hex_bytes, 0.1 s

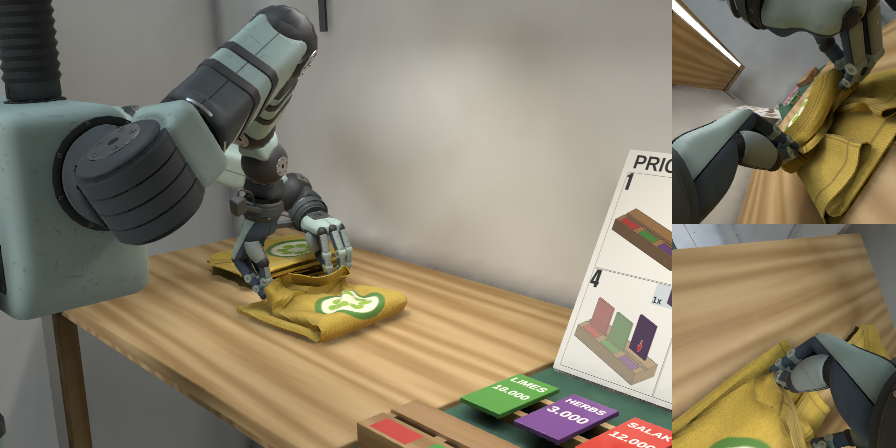R -132 420 1341, 35 89 -29, -68 45 57, 0, tips 11 35 104, 18 41 105, 2 42 105, -11 39 103. L -28 419 1419, 22 87 -45, -39 50 78, 0, tips 11 -34 104, 18 -40 105, 2 -41 106, -11 -38 102. Base. Camera 465, -1 23 97, 100 5 0

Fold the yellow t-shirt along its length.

800800800800800800FFF800800800800800800800800800800800800800800800800800800FFF800800800800800800800800800800800800800800800
